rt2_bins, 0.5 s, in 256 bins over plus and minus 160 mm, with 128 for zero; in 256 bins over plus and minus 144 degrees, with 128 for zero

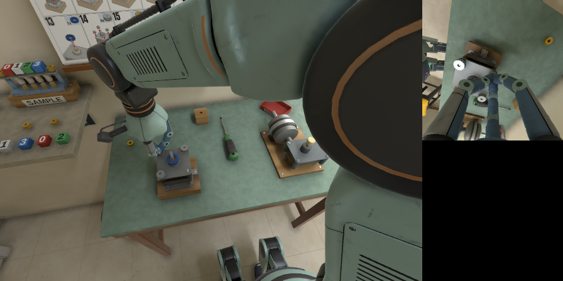R 363 277 140, 0 -1 -100, 99 -13 0, 0, tips 0 -6 147, 7 4 147, -6 5 147. Base. Camera 55 196 571, 57 -12 -81, -20 -98 0

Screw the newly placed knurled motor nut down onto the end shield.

0 128 128 128 128 128 184 255 128 127 129 130 129 129 126 130 129 128 128 128
